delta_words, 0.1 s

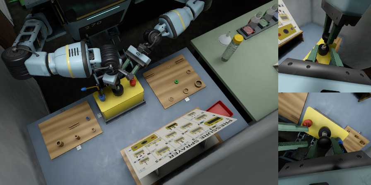R -112 846 426, 0 100 2, -28 2 -96, 40. L -65 851 471, -59 42 -69, -76 0 65, 40. Base. Camera 1141, 0 92 40, 100 0 0

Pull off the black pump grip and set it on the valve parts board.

R up 3 tipaway 0 close 9 L left 4 down 2 near 3 B500500500
